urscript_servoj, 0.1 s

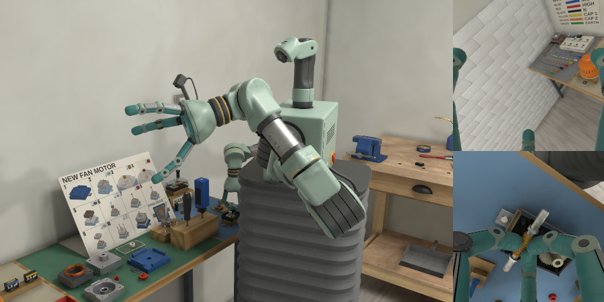R joints 37 53 -61 127 -158 116 132, 325 -244 41, -7 2 -100, 27 96 1, 5, tips 0 -17 133, 5 4 133, -7 4 133. L joints 101 127 -45 134 -135 95 -78, 205 620 564, 74 60 -29, 63 -77 0, 142, tips 0 82 147, 71 -41 147, -71 -41 147. Torso joints 450. Base. Camera -266 1358 793, 35 -89 -28, -93 -37 0
servoj([0.6508, 0.9238, -1.0685, 2.2192, -2.7549, 2.0308, 2.3050]) # right
rq_move(246) # right
set_thumb([0.000, -0.017, 0.133]) # right
set_index([0.005, 0.004, 0.133]) # right
set_middle([-0.007, 0.004, 0.133]) # right
servoj([1.7621, 2.2245, -0.7779, 2.3438, -2.3593, 1.6572, -1.3569]) # left
rq_move(0) # left
set_thumb([0.000, 0.082, 0.147]) # left
set_index([0.071, -0.041, 0.147]) # left
set_middle([-0.071, -0.041, 0.147]) # left
set_torso([0.450])
set_base([0.000, 0.000, 0.0000])

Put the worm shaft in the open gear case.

servoj([0.6389, 0.9205, -1.0711, 2.2081, -2.7666, 2.0155, 2.3050]) # right
rq_move(255) # right
set_thumb([0.000, -0.013, 0.130]) # right
set_index([0.000, 0.000, 0.129]) # right
set_middle([-0.002, 0.001, 0.129]) # right
set_base([0.000, 0.000, -0.0001])
